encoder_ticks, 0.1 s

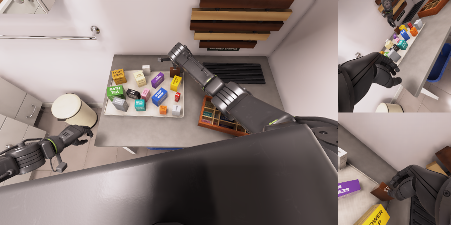R joints 40 10 -38 56 3 -59 49, 654 -155 99, 0 0 -100, 96 -29 0, 12, tips 13 27 104, 20 52 106, 6 52 106, -8 34 56, -18 33 50. L joints 4 88 -58 125 2 -13 57, 323 284 140, 8 -6 -99, -78 61 -10, 12, tips 13 -26 105, 20 -52 105, 6 -51 105, -9 -34 56, -18 -33 50. Torso joints 881. Base. Head -12 66. Camera 112 -10 728, 40 -8 -91, -20 -98 0
2506,2161,1612,2681,2083,1379,2610,12,13,27,104,20,52,106,6,52,106,-8,34,56,-18,33,50,2092,3047,1392,3474,2066,1906,2701,12,13,-26,105,20,-52,105,6,-51,105,-9,-34,56,-18,-33,50,881,0,0,2048,1916,2798

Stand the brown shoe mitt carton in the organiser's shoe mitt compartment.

2510,2154,1611,2665,2077,1384,2615,12,13,27,104,19,52,106,5,52,106,-8,34,55,-18,33,50,2093,3047,1392,3473,2067,1907,2700,12,13,-26,104,20,-52,105,6,-51,104,-9,-34,56,-18,-33,50,881,0,0,2048,1916,2797
